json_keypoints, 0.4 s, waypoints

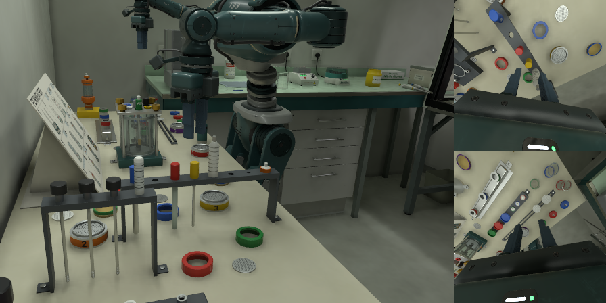R 359 -418 330, 0 0 -100, -53 -85 0, 34. L 373 566 231, 0 0 -100, -72 -70 0, 36. Base. Camera 569 1323 449, -32 -89 -32, -95 32 5
{"right": {"points": [359.2, -418.0, 449.6, 373.3, -394.6, 329.6, 344.4, -440.5, 329.5]}, "left": {"points": [373.0, 565.7, 350.8, 353.2, 546.2, 230.7, 393.5, 585.6, 230.9]}, "base": [0.0, 0.0, 0.000]}

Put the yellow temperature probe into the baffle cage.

{"right": {"points": [359.4, -418.1, 449.4, 373.5, -394.7, 329.4, 344.6, -440.6, 329.4]}, "left": {"points": [372.7, 570.4, 343.7, 353.0, 551.5, 223.5, 392.7, 591.6, 223.9]}, "base": [0.1, 0.0, 0.000]}
